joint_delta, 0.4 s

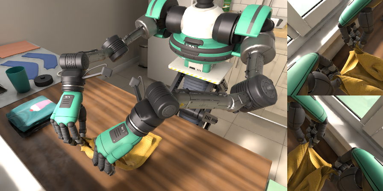R joints 76 13 -46 59 54 -67 5, 699 -39 152, -2 14 -99, 89 45 5, 0, tips 17 44 122, 22 58 126, 4 56 125, -13 51 121, -28 53 110. L joints 74 20 -46 65 58 -68 4, 691 78 151, -2 -15 -99, -89 46 -5, 1, tips 17 -43 122, 23 -58 125, 4 -58 125, -13 -52 122, -27 -55 109. Torso joints 216. Base. Camera 874 333 563, -64 -51 -58, -63 78 0

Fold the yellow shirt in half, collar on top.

R441565505665476467582500t502523488i498482493m500492496r500500500l500500500 L444561506659475476585499t502477489i498517493m501508497r500500500l500500500 B500500500
